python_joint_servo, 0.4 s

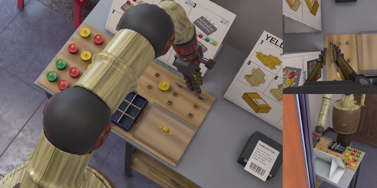R joints 20 46 39 65 -40 35 -56, 587 -315 71, -13 -35 -93, -94 34 0, 20. Torso joints 410. Camera 2 -177 1347, 37 3 -93, 20 -98 5
arm.servo_j([0.355, 0.803, 0.688, 1.141, -0.692, 0.619, -0.983])
arm.gripper.move(0.020)
torso.move(0.410)

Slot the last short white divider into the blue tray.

arm.servo_j([0.348, 0.816, 0.700, 1.134, -0.706, 0.607, -0.958])
